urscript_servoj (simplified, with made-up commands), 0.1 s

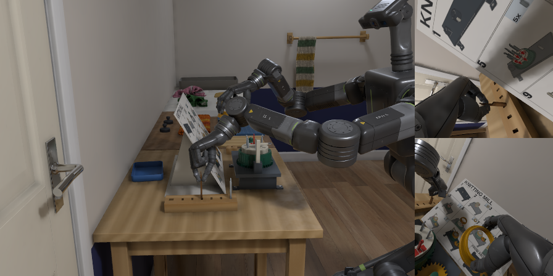R joints 75 34 -44 107 -131 75 -147, 596 -98 206, 28 21 -94, 87 35 34, 78, tips 16 1 125, 24 94 126, 6 95 125, -10 43 56, -22 42 51. L joints 87 30 -71 75 30 -85 40, 691 263 95, 4 41 -91, -99 -12 -9, 0, tips 16 -40 124, 17 -54 125, 6 -45 63, -10 -43 56, -22 -42 51. Torso joints 189. Base. Camera 613 1304 498, 5 -96 -26, -100 -5 -2
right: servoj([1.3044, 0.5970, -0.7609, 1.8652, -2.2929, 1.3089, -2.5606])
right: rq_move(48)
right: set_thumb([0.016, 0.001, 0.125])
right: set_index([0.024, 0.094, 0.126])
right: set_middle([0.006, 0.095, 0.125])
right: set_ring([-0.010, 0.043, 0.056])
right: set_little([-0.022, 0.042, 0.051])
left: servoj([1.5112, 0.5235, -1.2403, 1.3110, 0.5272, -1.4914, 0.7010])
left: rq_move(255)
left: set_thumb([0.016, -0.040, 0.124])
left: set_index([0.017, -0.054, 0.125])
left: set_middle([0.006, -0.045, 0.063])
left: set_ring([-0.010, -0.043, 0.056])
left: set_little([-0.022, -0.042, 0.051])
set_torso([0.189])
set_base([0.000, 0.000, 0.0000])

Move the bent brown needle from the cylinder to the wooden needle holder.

right: servoj([1.3059, 0.5968, -0.7606, 1.8655, -2.2925, 1.3101, -2.5605])
right: rq_move(88)
right: set_thumb([0.018, 0.043, 0.119])
right: set_index([0.021, 0.071, 0.126])
right: set_middle([0.007, 0.072, 0.122])
right: set_ring([-0.011, 0.042, 0.056])
left: servoj([1.5116, 0.5250, -1.2398, 1.3160, 0.5305, -1.4969, 0.7002])
left: set_thumb([0.018, -0.050, 0.120])
left: set_index([0.018, -0.043, 0.121])
left: set_little([-0.021, -0.041, 0.051])
set_base([0.000, 0.000, -0.0001])
